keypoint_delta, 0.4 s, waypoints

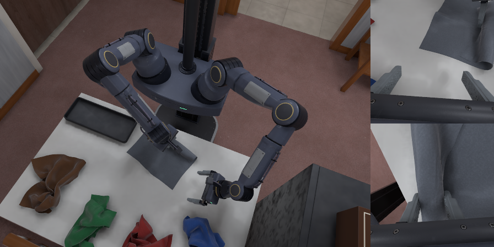R -17 1114 499, 20 95 26, -59 33 -74, 40. L 93 1084 285, -66 71 26, 36 0 93, 110. Base. Camera 1940, 4 88 47, 100 -5 0

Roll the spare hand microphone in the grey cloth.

R498491497508494511496503495 B500500500
